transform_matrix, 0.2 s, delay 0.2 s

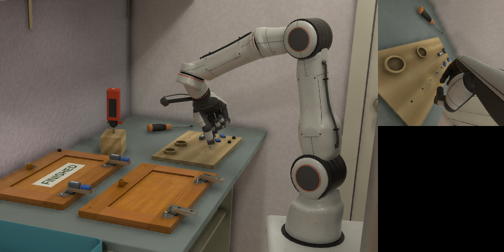R 363 -380 850, -34 2 -94, -1 -100 -2, 3, tips 25 49 154, 25 84 157, 9 62 106, -14 57 94, -31 55 85. Camera 274 1383 1391, 10 -96 -26, -99 -11 3
matrix: 0.940 -0.010 -0.340 0.363 -0.002 -1.000 0.023 -0.380 -0.340 -0.021 -0.940 0.850; gripper: 0.003; thumb: 0.025 0.049 0.154; index: 0.025 0.084 0.157; middle: 0.009 0.062 0.106; ring: -0.014 0.057 0.094; little: -0.031 0.055 0.085

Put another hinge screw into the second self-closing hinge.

matrix: 0.938 -0.069 -0.339 0.360 -0.063 -0.998 0.028 -0.437 -0.341 -0.005 -0.940 0.841; index: 0.026 0.084 0.157; ring: -0.014 0.058 0.094; little: -0.030 0.056 0.084
